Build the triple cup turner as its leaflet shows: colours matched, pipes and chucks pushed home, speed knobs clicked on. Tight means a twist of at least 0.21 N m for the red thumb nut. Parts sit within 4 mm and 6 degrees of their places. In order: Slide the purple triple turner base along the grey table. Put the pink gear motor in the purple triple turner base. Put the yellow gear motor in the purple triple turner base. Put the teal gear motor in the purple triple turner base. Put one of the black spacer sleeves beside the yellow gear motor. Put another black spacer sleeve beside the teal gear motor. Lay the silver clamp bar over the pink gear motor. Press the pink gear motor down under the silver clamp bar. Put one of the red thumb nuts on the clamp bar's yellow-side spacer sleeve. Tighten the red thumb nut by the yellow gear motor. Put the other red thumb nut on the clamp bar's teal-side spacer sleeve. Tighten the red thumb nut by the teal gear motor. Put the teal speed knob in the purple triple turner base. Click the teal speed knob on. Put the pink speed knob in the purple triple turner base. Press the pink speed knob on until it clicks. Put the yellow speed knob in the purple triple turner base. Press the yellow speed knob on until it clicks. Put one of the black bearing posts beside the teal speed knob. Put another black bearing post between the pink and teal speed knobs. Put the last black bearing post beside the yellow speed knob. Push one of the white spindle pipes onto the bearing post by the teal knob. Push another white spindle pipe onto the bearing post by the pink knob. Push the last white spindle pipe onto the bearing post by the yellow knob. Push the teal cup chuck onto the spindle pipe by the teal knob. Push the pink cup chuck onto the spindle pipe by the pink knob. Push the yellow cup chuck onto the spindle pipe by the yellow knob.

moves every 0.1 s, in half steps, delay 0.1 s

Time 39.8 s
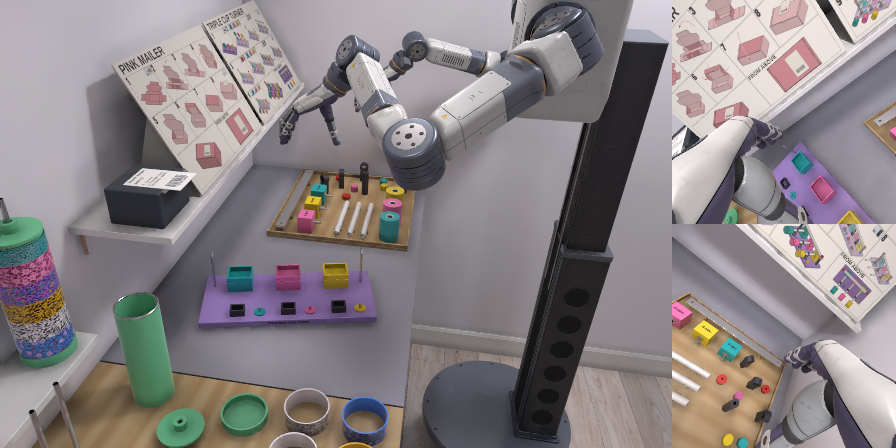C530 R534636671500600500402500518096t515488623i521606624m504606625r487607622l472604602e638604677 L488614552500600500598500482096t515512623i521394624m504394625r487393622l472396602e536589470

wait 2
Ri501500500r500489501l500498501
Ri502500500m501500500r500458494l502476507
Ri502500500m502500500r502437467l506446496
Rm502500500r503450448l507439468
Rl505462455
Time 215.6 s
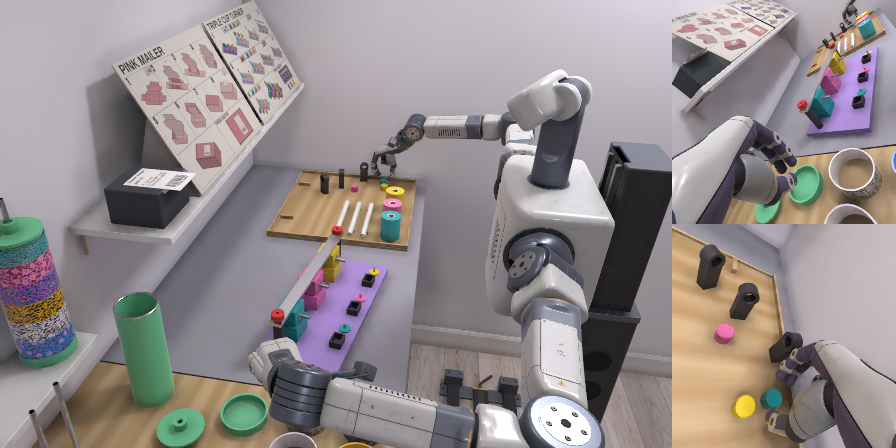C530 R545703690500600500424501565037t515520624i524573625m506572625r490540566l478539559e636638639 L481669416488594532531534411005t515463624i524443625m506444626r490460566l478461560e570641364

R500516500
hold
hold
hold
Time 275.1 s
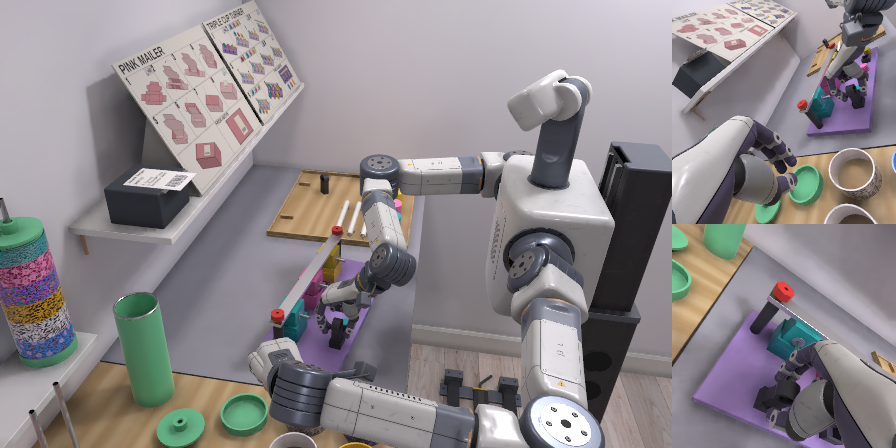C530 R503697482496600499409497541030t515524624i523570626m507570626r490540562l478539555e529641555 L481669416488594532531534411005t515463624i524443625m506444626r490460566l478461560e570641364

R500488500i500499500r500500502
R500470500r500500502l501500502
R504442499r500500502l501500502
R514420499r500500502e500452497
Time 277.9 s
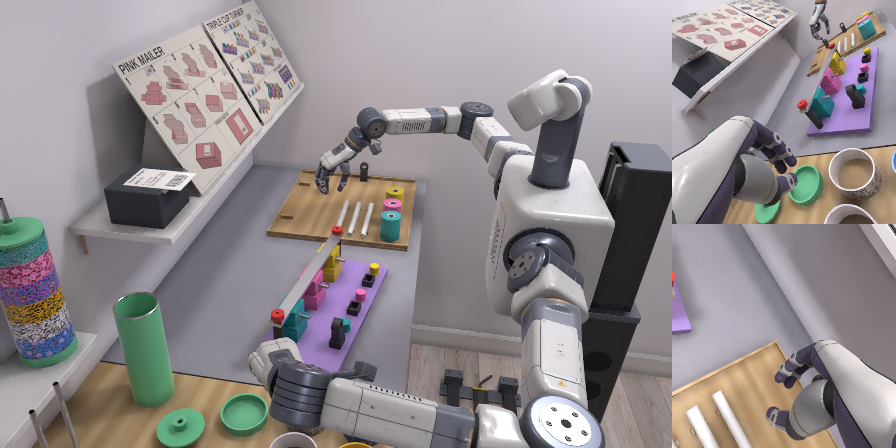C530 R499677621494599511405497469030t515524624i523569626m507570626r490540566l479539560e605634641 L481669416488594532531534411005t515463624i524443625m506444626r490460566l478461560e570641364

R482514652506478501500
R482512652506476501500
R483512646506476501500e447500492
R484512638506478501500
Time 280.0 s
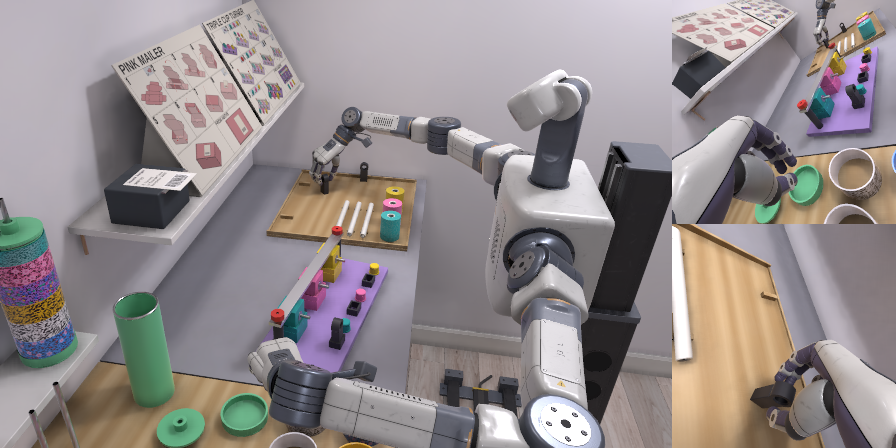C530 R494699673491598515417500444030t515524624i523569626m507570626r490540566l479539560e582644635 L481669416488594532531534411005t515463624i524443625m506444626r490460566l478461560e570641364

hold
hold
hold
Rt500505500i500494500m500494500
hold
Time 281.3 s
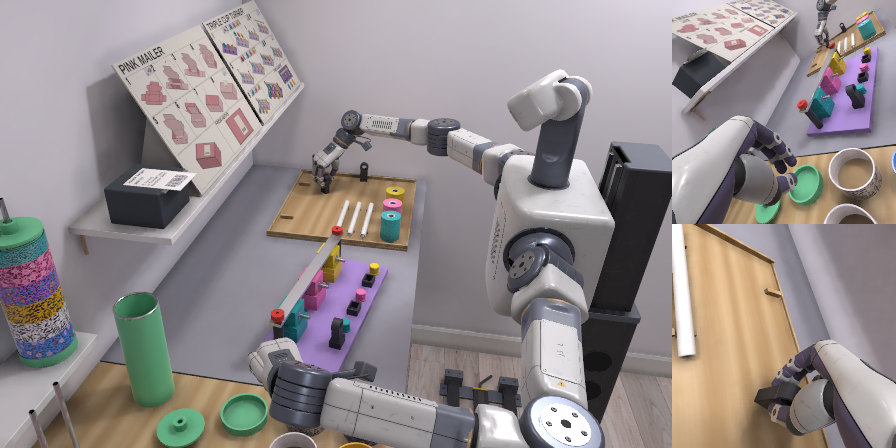C530 R494700673491598515417501444014t515531624i524559626m506560625r490540565l478539558e582644635 L481669416488594532531534411005t515463624i524443625m506444626r490460566l478461560e570641364

R500488500i498489496m500491496r500500497l501501498
R500468500r500500497l501500498e504480502
R513444497m499490496r500500497l500500498e526466512
R538426492500504500500r500500497l500500498e566462524
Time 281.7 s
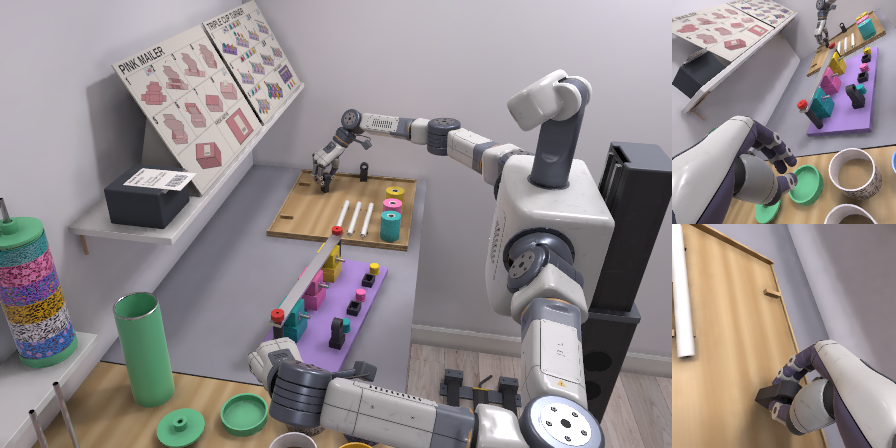C530 R494697673491598515417501444013t515532624i523560626m507560625r490540561l479540555e583641636 L481669416488594532531534411005t515463624i524443625m506444626r490460566l478461560e570641364

R558428473500510500500
R561440442498516501500i499489496r500501497l500501498
R553456413498518501500
R536466383500518500500
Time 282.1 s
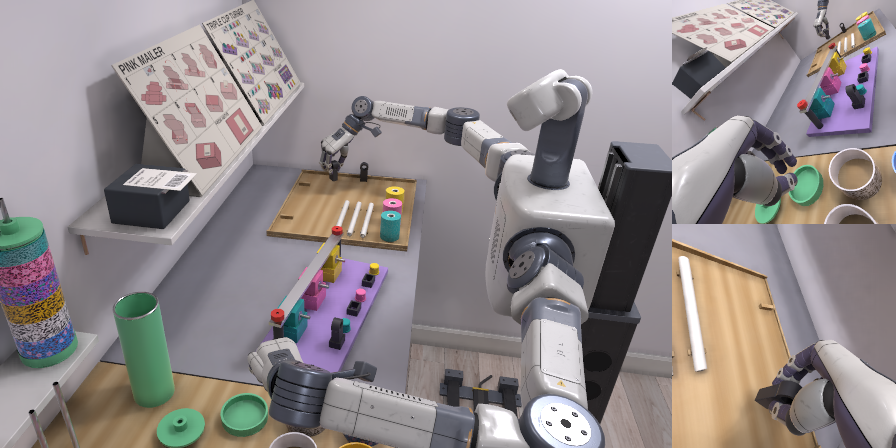C530 R503685666491598515413500450013t515532624i524559626m506560625r490540558l479540553e604637641 L481669416488594532531534411005t515463624i524443625m506444626r490460566l478461560e570641364

R518472358499518498500r500501499l500501499
R507476344497520500500
R507476342497520500500
R508476343497520500500t502520493r499501499l500501499
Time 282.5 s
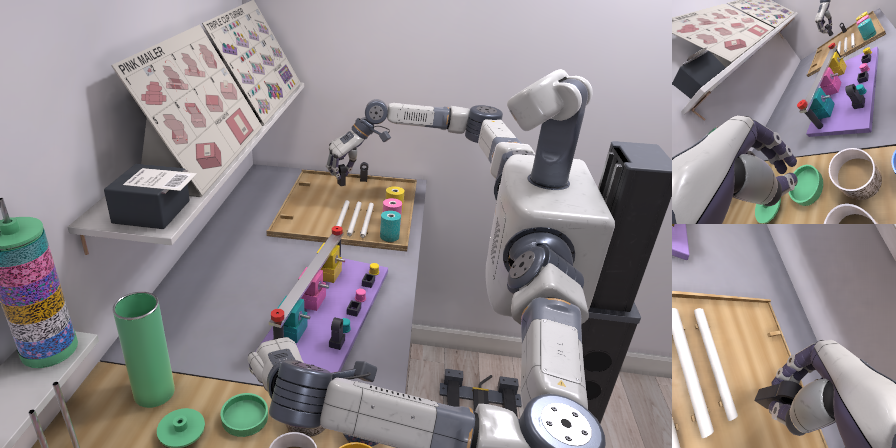C530 R507679640493598517408500461013t515532624i524559626m506560625r490541557l478541552e613636642 L481669416488594532531534411005t515463624i524443625m506444626r490460566l478461560e570641364

R507476342499520498500
R506476340499520498500e465486498
R506476343500520500500e445482496
R507476344498522501500e428474491
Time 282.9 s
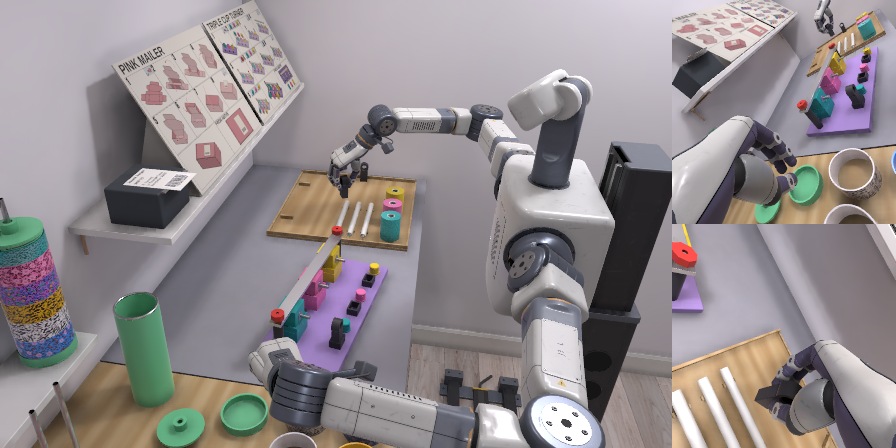C530 R509675611496598517404501473012t515532624i524559626m506560625r490542556l478542551e608634642 L481669416488594532531534411005t515463624i524443625m506444626r490460566l478461560e570641364

R507478344497522500500
R507476344499522498500
R507476344499520498500
R507476344500520500500e359458445
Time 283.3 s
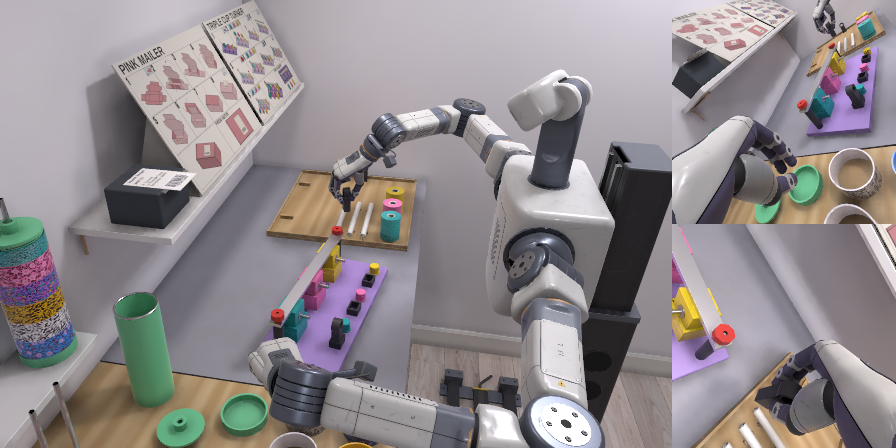C530 R510670582498598518401500487012t515532624i524559626m506560625r490542556l478542551e588629637 L481669416488594532531534411005t515463624i524443625m506444626r490460566l478461560e570641364

R507476344500520500500e354448426
R507476344499522498500e353444406
R508476343499522498500e357444382
R508476343499522498500e368448368
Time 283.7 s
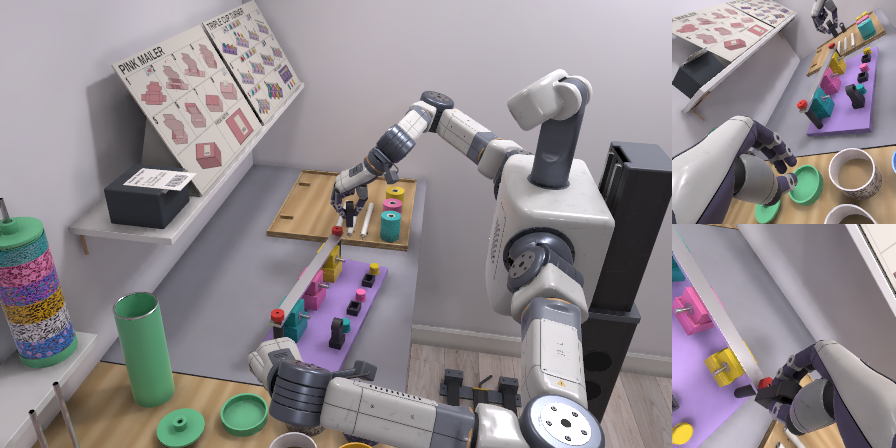C530 R512666553500598518400500500012t515532624i524559626m506560625r490542556l478542551e561619620 L481669416489594532531534411005t515463624i524443625m506444626r490460566l478461560e570641364

R507478344500520500500e384450352
R507486344500520500500e405440337
R508504352500522500500e427446335
R507552383500524500500e441482359
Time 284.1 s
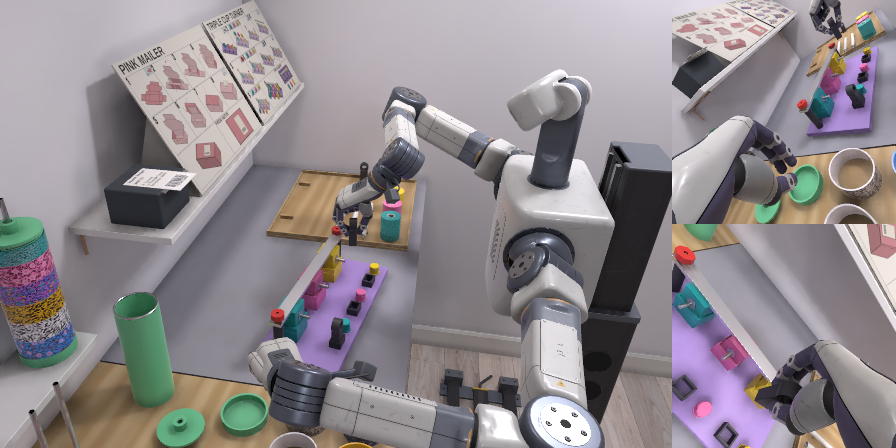C530 R513662524503598518401500514012t515532624i524559626m506560625r490542556l478542551e542608591 L481669416489594532531534411005t515463624i524443625m506444626r490460566l478461560e570641364

R505600421498524501500
R501626463497522500500
R498622488497518500500
R500594500
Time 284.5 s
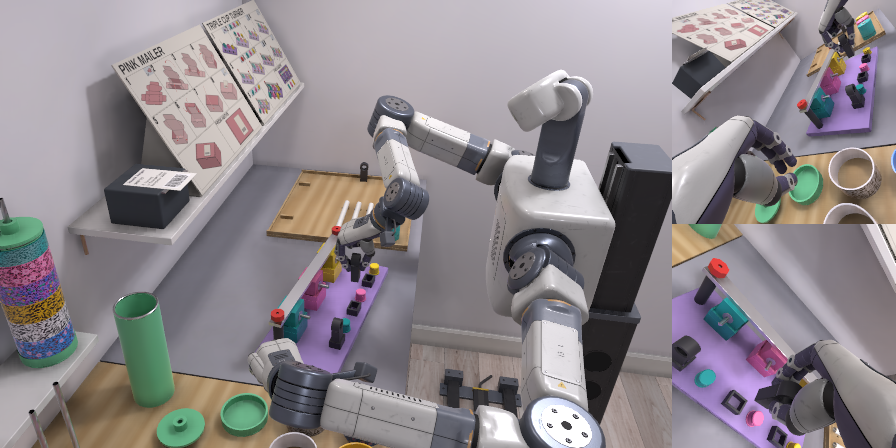C530 R514680510505598517404500529012t515532624i524559626m506560625r490542556l478542551e533617576 L481669416488594532531534411005t515463624i524443625m506444626r490460566l478461560e570641364

R503562500500504500500
R502530499
hold
hold
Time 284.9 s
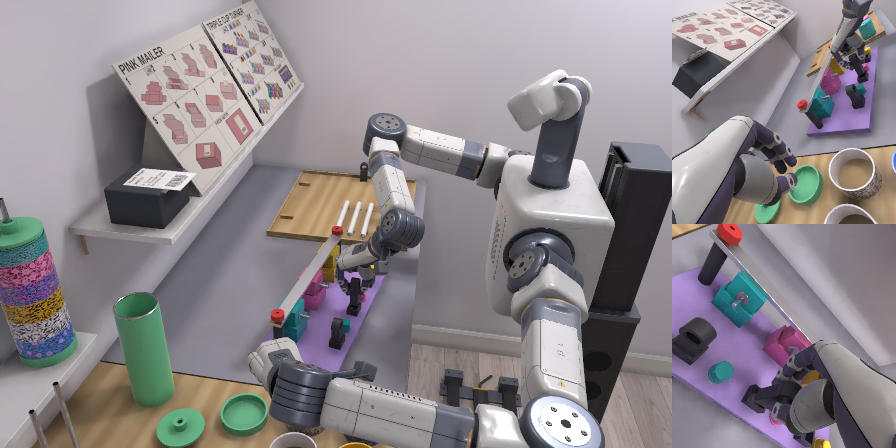C530 R514691510506598516405500532012t515532624i524559625m506560625r490542556l478542551e532622575 L481669416488594532531534411005t515463624i524443625m506444626r490460566l478461560e570641364

hold
R500502503501508504500
R500506503501514507500e497498487
R498512501
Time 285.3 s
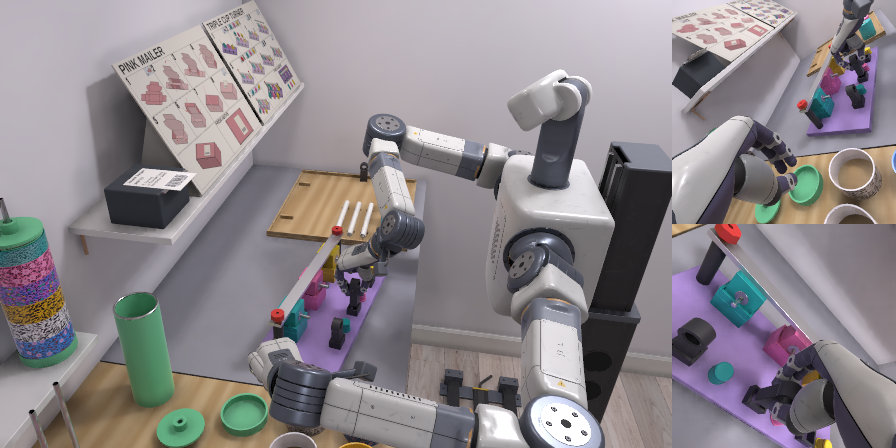C530 R514691510505599516407498536012t515532624i524559625m506560625r490542556l478542551e532622574 L481669416488594532531534411005t515463624i524443625m506444626r490460566l478461560e570641364

R498514501500506503500
R500518500i497488495m500491496r500501500
R500520500
R500522500
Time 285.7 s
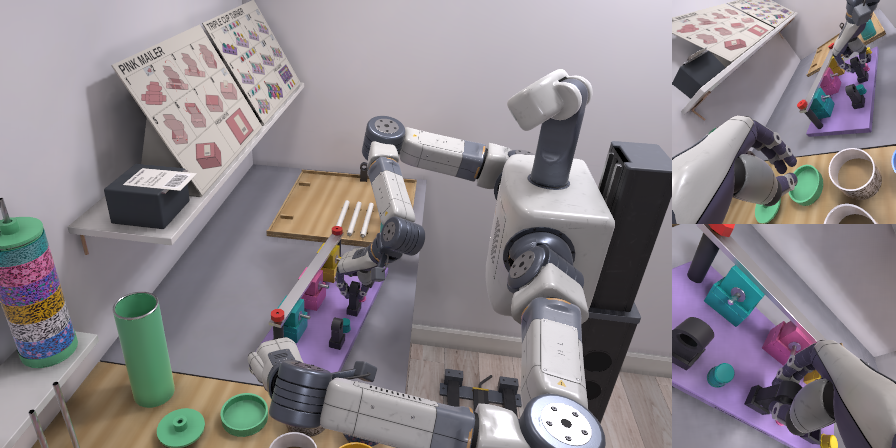C530 R514695510504599516408497538012t515532624i523559625m507560625r490543556l478542551e531624572 L481669416488594532531534411005t515463624i524443625m506444626r490460566l478461560e570641364

R500520500
R500512500t503520493i499489496
hold
hold
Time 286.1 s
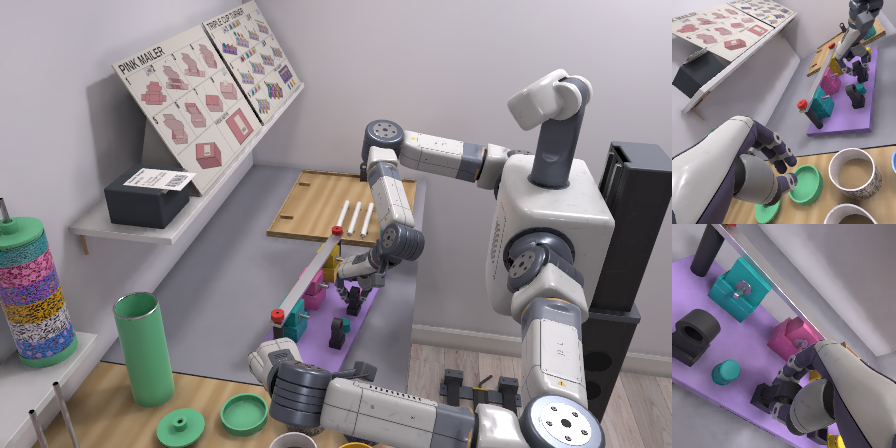C530 R514697510504599516408497538012t515532624i524559625m507560625r490543556l478542551e531625572 L481669416488594532531534411005t515463624i524443625m506444626r490460566l478461560e570641364

hold
Rt501510497i499494498m499495498
Rt499500500i499500500m500499500
Rt500498500i500502500m500502500
Rt500497500i500504500m500504500
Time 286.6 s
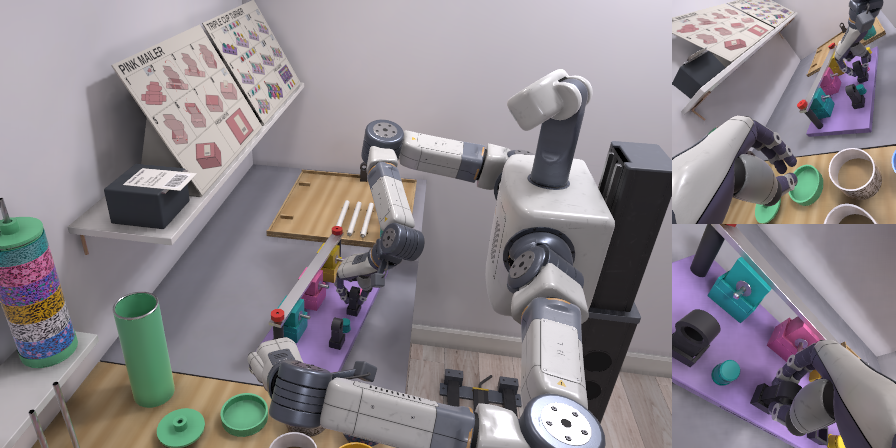C530 R514697510504599516408497538015t515530624i524560625m507560626r490543556l478542551e531625572 L481669416488594532531534411005t515463624i524443625m506444626r490460566l478461560e570641364

Rt500493500i500510500m500509500r500499502l500499501
Rr500497503l501498505
Rt500497500i500505500r500498506l500499503
Rm499501500r500499504l501498505
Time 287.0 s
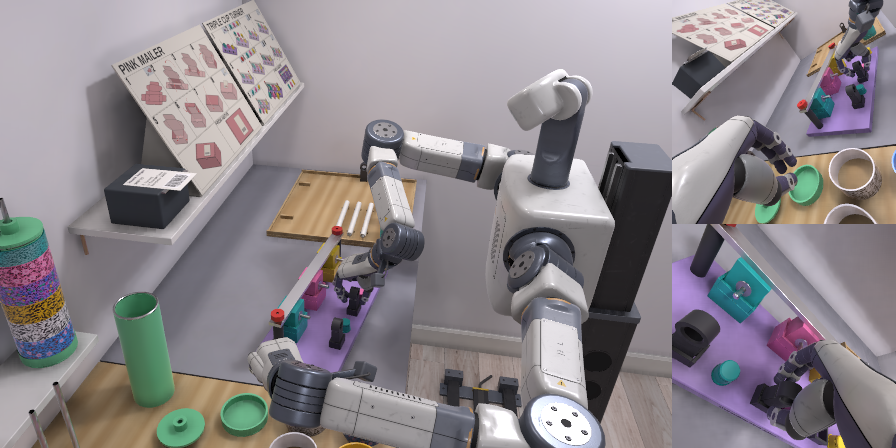C530 R514697510504599516408497538030t515524624i524569625m507569626r490541559l478541554e531625572 L481669416488594532531534411005t515463624i524443625m506444626r490460566l478461560e570641364

Rl500500503
Rr500500502l500500502
R500490500r500500502l500500502
R500470500r500500502
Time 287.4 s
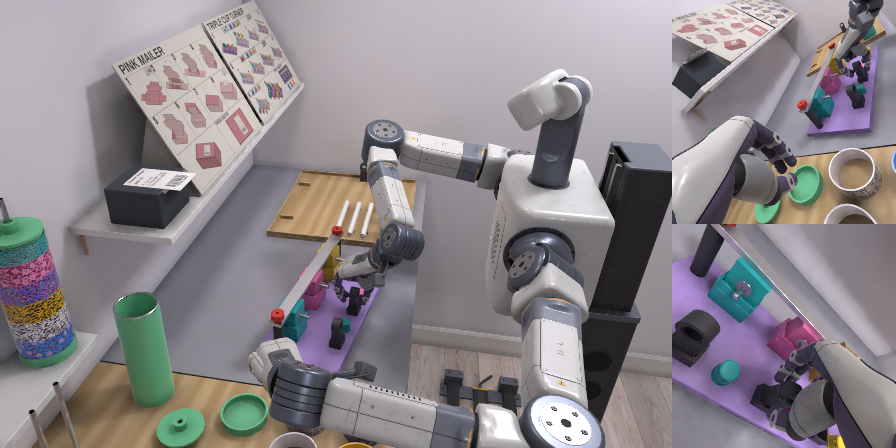C530 R514697510504599516408497538030t515524624i524569625m506569626r490540563l478540557e531625572 L481669416488594532531534411005t515463624i524443625m506444626r490460566l478461560e570641364

R500442500500502500500r500500502
R500416500502504499500r500500502e515430503
R500402518500510497500r500500502l501500501e526410512
R502404547500520497500e538400531
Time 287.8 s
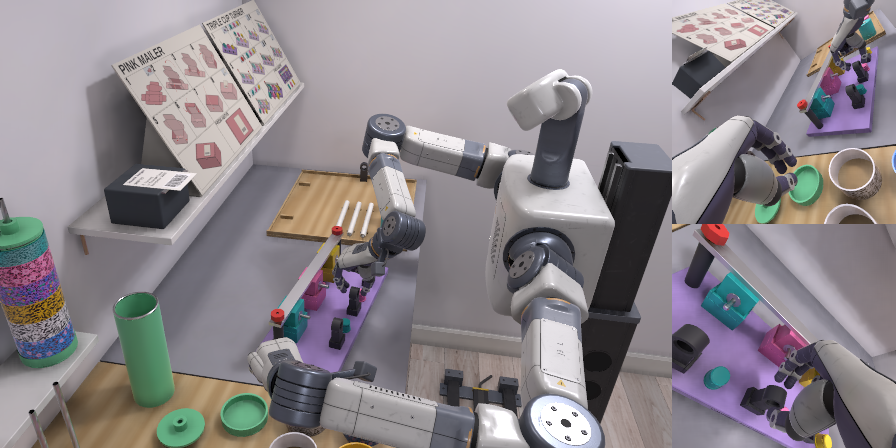C530 R514686511504599516408497540030t515524624i524569625m506569626r490540565l478540559e534615573 L481669416489594532531534411005t515463624i524443625m506444626r490460566l478461560e570641364

R505428589502528496500l501499501e546418563
R508466623502528496500e557430582
R510494647503528495500e561456603
R509506653502528496500e563480611
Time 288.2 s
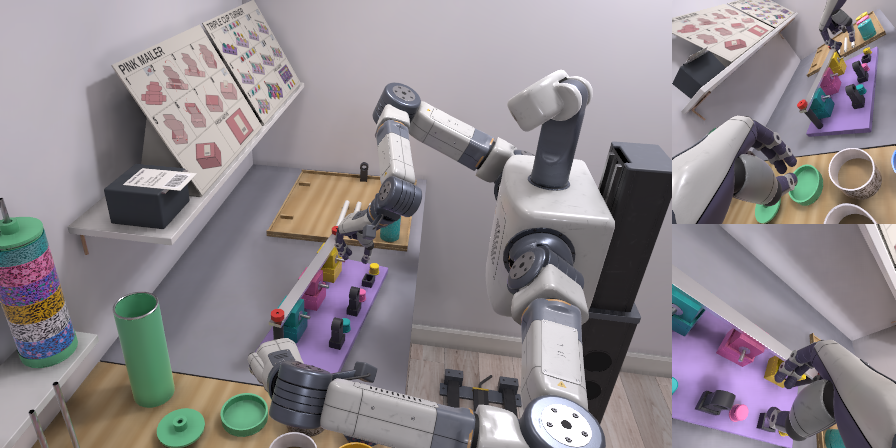C530 R515674528509598516416499554030t515524624i524569625m506569626r490540566l479539560e544601588 L481669416488594532531534411005t515463624i524443625m506444626r490460566l478461560e570641364

R511508652502528496500e564504616
R511508652502526496500e570514613
R509506653503526495500e579516609
R509506653503526495500
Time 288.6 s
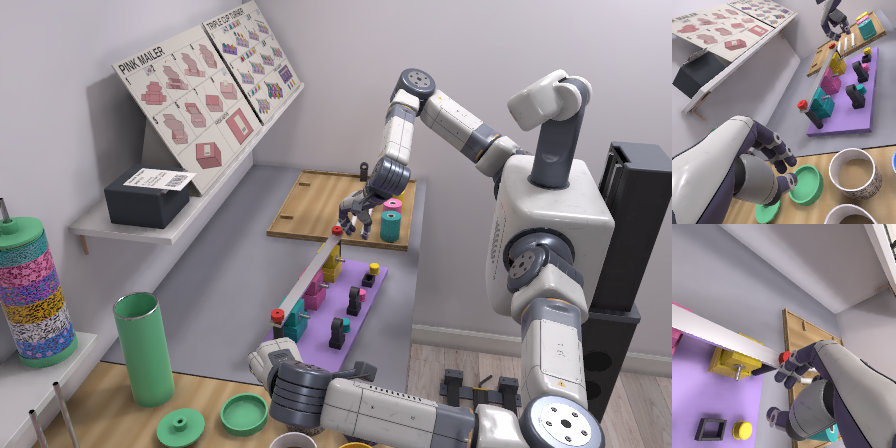C530 R517675556514598514427501568030t515524624i524569625m506569626r490540566l479539560e557603609 L481669416488594532531534411005t515463624i524443625m506444626r490460566l478461560e570641364

R511506652505528496500
R511506652503528497500
R509506650503526497500e591530573
R511508652502526496500e589538564
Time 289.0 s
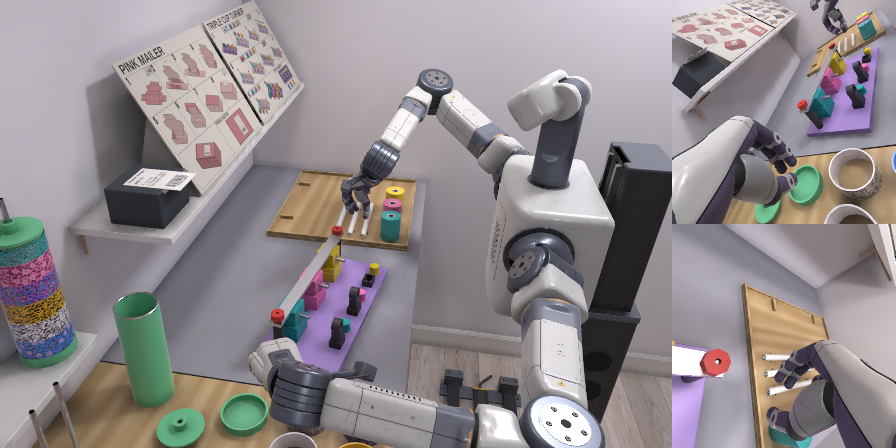C530 R519677585520597513440502580030t515524624i524569625m506569626r490540566l479539560e574609626 L481669416488594532531534411005t515463624i524443625m506444626r490460566l478461560e570641364

R509506653503526497500
R511508652503528497500
R510506654505528496500
R511506652503526495500e560528526
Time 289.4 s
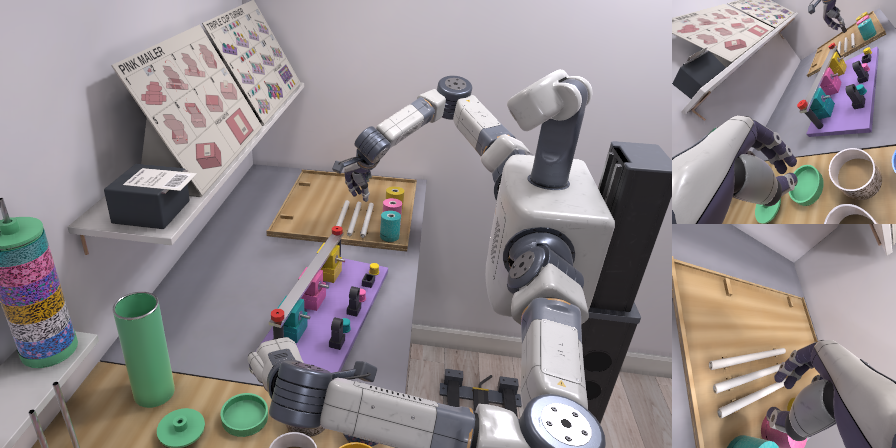C530 R521678614524597510455502589030t515524624i524569625m506569626r490540566l479539560e589617636 L481669416488594532531534411005t515463624i524443625m506444626r490460566l478461560e570641364

R511506652503526495500e549524519
R508506651503526497500e537520514
R509506653503526497500e526518510
R508506651503526497500e514522507
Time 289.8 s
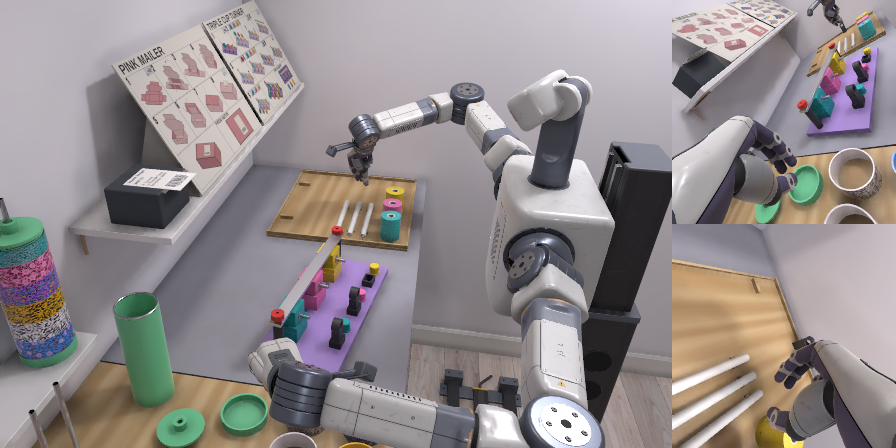C530 R524679642528596506471502596030t515524624i524569625m506569626r490540566l479539560e597621639 L481669416488594532531534411005t515463624i524443625m506444626r490460566l478461560e570641364

R508506651503526497500e501522504
R506506653505526496500
R507506654505526496500
R507506654505526496500
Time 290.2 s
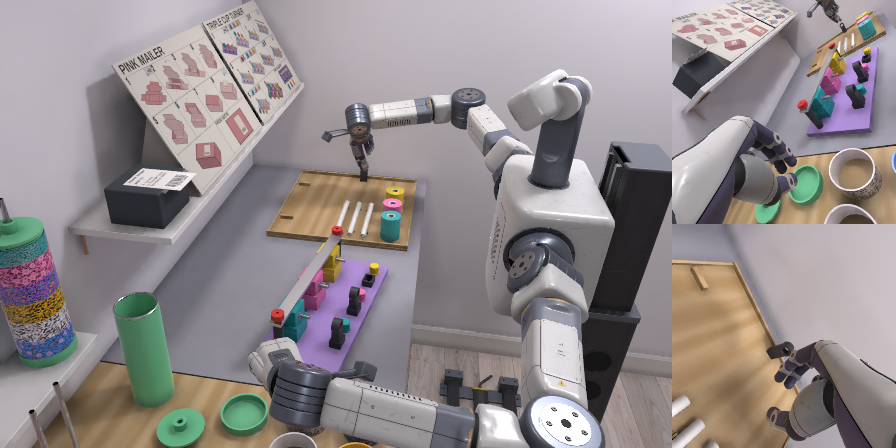C530 R526681671532595502488502599030t515524624i524569625m506569626r490540566l479539560e595624639 L481669416488594532531534411005t515463624i524443625m506444626r490460566l478461560e570641364

R506514637504526499500
R502530607504524499500
R500544570504518499500
R495548532503510500500
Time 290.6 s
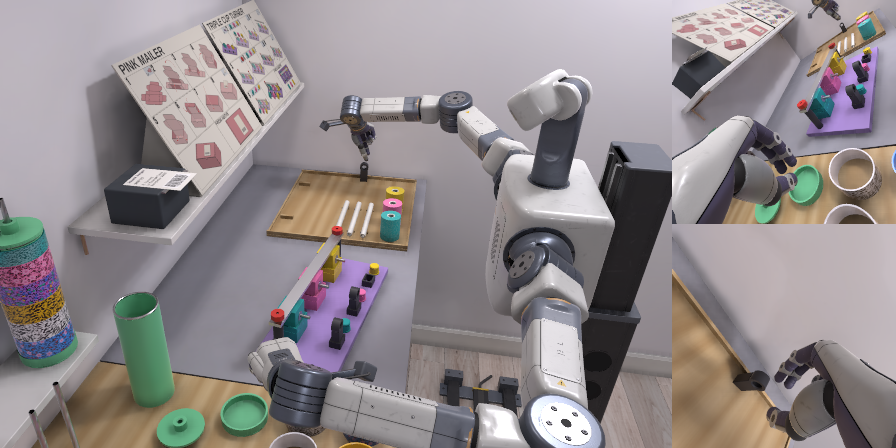C530 R528684695534594498505501600030t515524624i524569625m506569626r490540566l479539560e584628636 L481669416488594532531534411005t515463624i524443625m506444626r490460566l478461560e570641364

R494536508503504500500
R493520498
hold
hold
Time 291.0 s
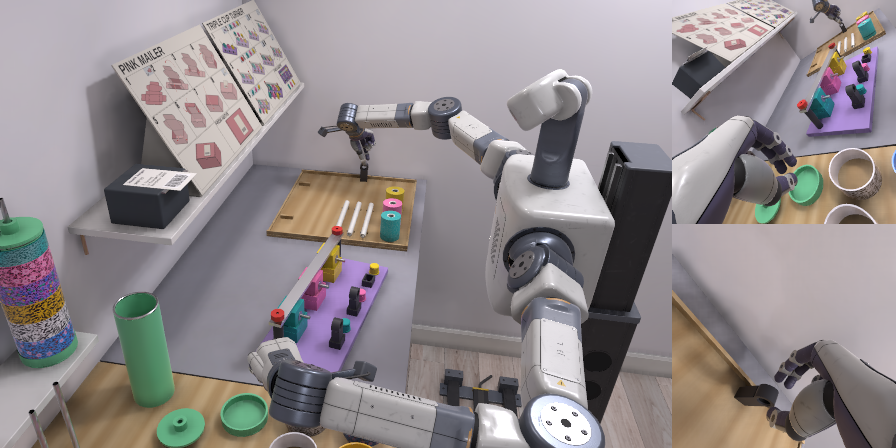C530 R528690698534594498508499600030t515524624i524569625m506569626r490540566l479539560e582630635 L481669416488594532531534411005t515463624i524443625m506444626r490460566l478461560e570641364

hold
R500500500
hold
R500506500
R499518498498496501500
R499532498
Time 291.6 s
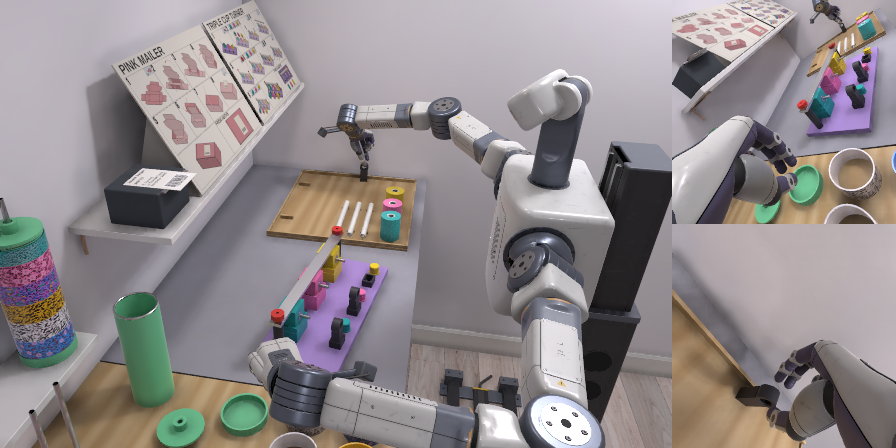C530 R528691698534594498508499600030t515524624i524569625m506569626r490540566l479539560e582630635 L481669416488594532531534411005t515463624i524443625m506444626r490460566l478461560e570641364

R502542499500494500500
R500542500
R500536500500498500500
R500522500
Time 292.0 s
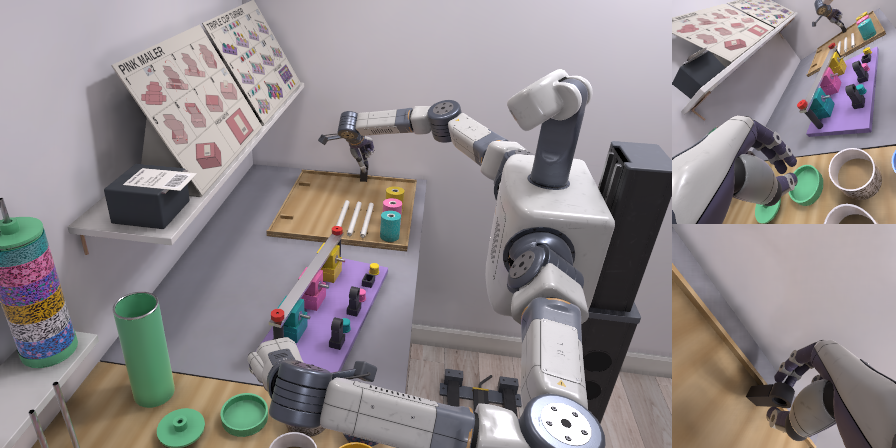C530 R528698698534594499505499600030t515524624i524569625m506569626r490540566l479539560e582633636 L481669416488594532531534411005t515463624i524443625m506444626r490460566l478461560e570641364

hold
hold
R500500500
hold
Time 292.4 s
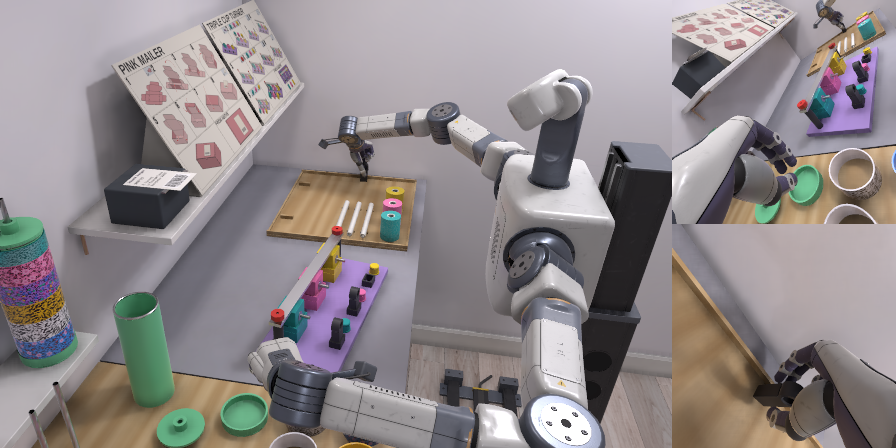C530 R528700698534594498505500600030t515524624i524569625m506569626r490540566l479539560e582634636 L481669416488594532531534411005t515463624i524443625m506444626r490460566l478461560e570641364

Rt500505500i500495500m500494500
hold
Rt500505500i500495500m500494500
Rt500504500i500495500m500494500
Rt500504500i500495500m500494500
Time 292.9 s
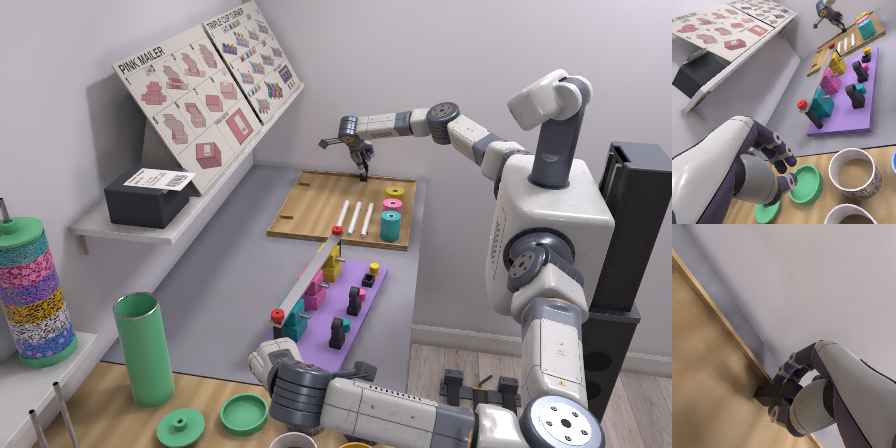C530 R528700698534594498505500600018t515530624i524563625m506562626r490540566l479539560e582634636 L481669416488594532531534411005t515463624i524443625m506444626r490460566l478461560e570641364

Rt500504500i500495500m500494500
Rt500501500i500499500m500498499
Rt501509497i499496498m500496497r500500499l500500499
Rt502517494i499493497m500493496r500500497l500500497
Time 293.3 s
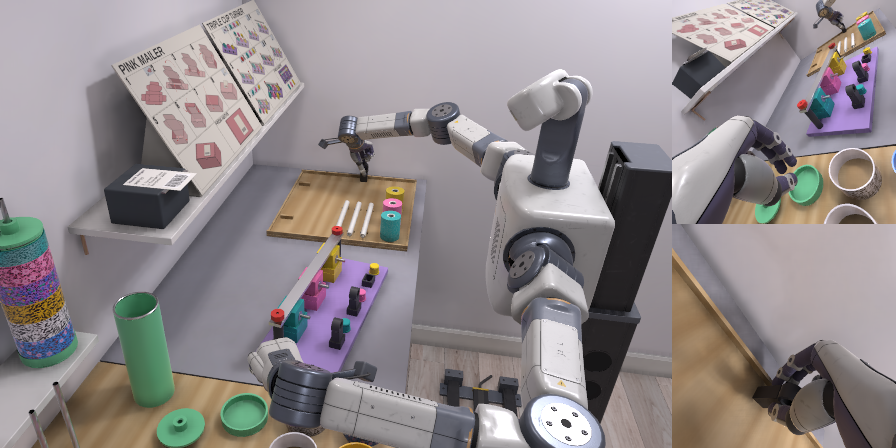C530 R527700698534594498505500600015t515530625i524560626m506559626r490540566l479539560e582634636 L481669416488594532531534411005t515463624i524443625m506444626r490460566l478461560e570641364

Rt502521493i498491497m499491496l501500497
R500496500r500500497
R500478500m499490496r500500497l501501497
R499460496i499490497
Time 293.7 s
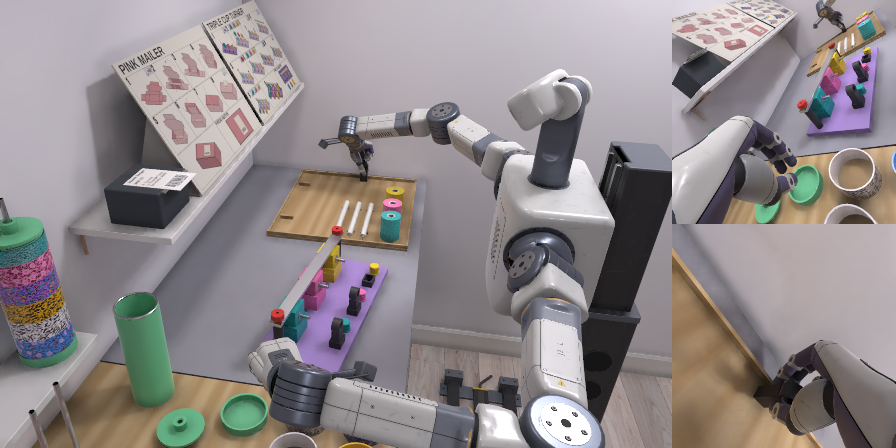C530 R527699698534594498505500600013t515532624i523560625m506559625r490540562l479539556e582633636 L481669416488594532531534411005t515463624i524443625m506444626r490460566l478461560e570641364

R499446470500494500500r500500497l500500498
R496446436500486500500r500500497l500500498
R493460394500476500500e559476519
R491478365499470498500e558484514
